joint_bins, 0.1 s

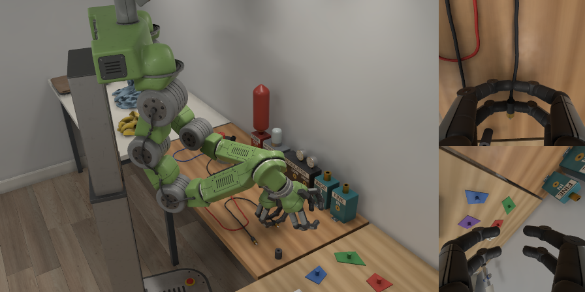R joints 33 -22 33 111 46 -101 -41, 477 -386 193, 64 -12 -76, 60 70 39, 34, tips 18 -25 131, 18 25 131, -18 25 131, -18 -25 131. L joints -48 22 19 50 144 110 22, 419 -184 26, 0 0 -100, 99 16 0, 0, tips 18 8 129, 18 -6 130, -18 -13 128, -18 10 128. Torso joints 742. Base. Camera -49 -1303 1061, 22 83 -51, 96 -28 -5

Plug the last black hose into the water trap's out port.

128 128 128 128 128 128 128 68 128 128 128 128 128 128 128 128 128 128 128 128 128 128 128 128 128 128 128 1 128 128 128 128 128 128 128 128 128 128 128 128 128 128 128 128
